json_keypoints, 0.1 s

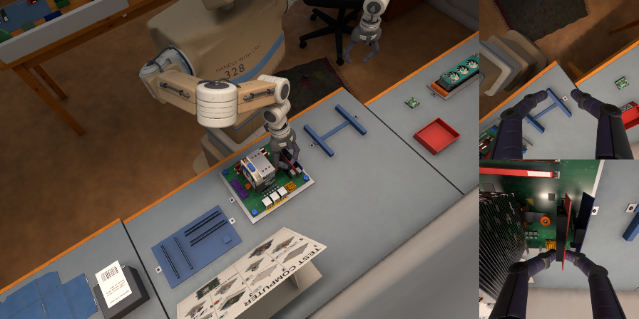R 397 -114 906, 32 -5 -95, 16 99 0, 6, tips 0 -10 145, 0 13 146. L 311 338 990, 0 0 -100, 70 71 0, 37, tips 0 27 146, 0 -27 146. Base. Camera 696 -502 1866, -39 26 -88, 68 73 -8
{"right": {"points": [359.4, -108.0, 1020.1, 395.1, -127.2, 906.5, 399.3, -101.4, 906.4], "thumb": [0.0, -10.2, 144.7], "index": [0.0, 12.6, 145.5]}, "left": {"points": [311.8, 337.4, 1110.2, 331.3, 358.1, 990.2, 291.1, 317.5, 990.3], "thumb": [0.0, 27.2, 146.0], "index": [0.0, -26.5, 146.3]}, "base": [0.0, 0.0, 0.000]}

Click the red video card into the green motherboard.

{"right": {"points": [358.6, -110.0, 1020.0, 394.8, -126.2, 906.3, 398.0, -106.4, 906.2], "thumb": [0.0, 24.9, 120.7], "index": [0.0, -36.3, 102.5]}, "left": {"points": [311.8, 337.5, 1110.2, 331.3, 358.0, 990.2, 291.2, 317.5, 990.3], "thumb": [0.0, 27.4, 145.3], "index": [0.0, -26.9, 146.4]}}
